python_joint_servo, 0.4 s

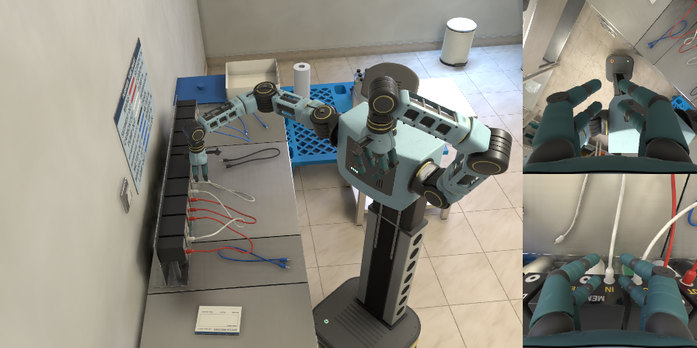R joints 71 88 -79 80 91 -81 -64, 404 -586 1056, 1 -1 -100, 58 82 0, 26, tips 19 -21 131, 19 21 131, -19 21 131, -19 -21 131. L joints 168 30 -119 83 -27 115 -40, 317 155 1500, 0 0 -100, 0 -100 0, 22, tips 19 19 131, 19 -19 131, -19 -19 131, -19 19 132. Torso joints 837. Base. Camera 1101 699 2325, -46 -59 -67, -76 65 -6
right.servo_j([1.244, 1.542, -1.384, 1.390, 1.582, -1.417, -1.110])
right.gripper.move(0.026)
right.move_thumb(0.019, -0.021, 0.131)
right.move_index(0.019, 0.021, 0.131)
right.move_middle(-0.019, 0.021, 0.131)
right.move_ring(-0.019, -0.021, 0.131)
left.servo_j([2.940, 0.518, -2.084, 1.445, -0.472, 2.013, -0.701])
left.gripper.move(0.022)
left.move_thumb(0.019, 0.019, 0.131)
left.move_index(0.019, -0.019, 0.131)
left.move_middle(-0.019, -0.019, 0.131)
left.move_ring(-0.019, 0.019, 0.132)
torso.move(0.837)
base.move(0.000, 0.000, 0.000)

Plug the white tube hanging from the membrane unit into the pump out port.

right.servo_j([1.262, 1.605, -1.357, 1.487, 1.587, -1.468, -1.073])
right.move_index(0.019, 0.022, 0.132)
left.servo_j([2.937, 0.515, -2.085, 1.441, -0.473, 2.012, -0.702])
left.move_thumb(0.019, 0.019, 0.132)
